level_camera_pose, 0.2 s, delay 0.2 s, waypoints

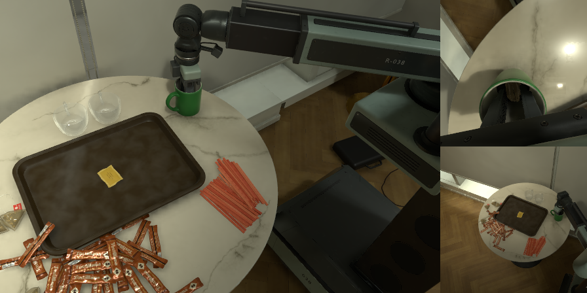R -37 754 836, 0 100 0, 31 0 -95, 26. Camera 794, 6 75 65, 100 -8 0
R491689459500600500531500405026

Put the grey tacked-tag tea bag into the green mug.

R491687459499600499532499405026
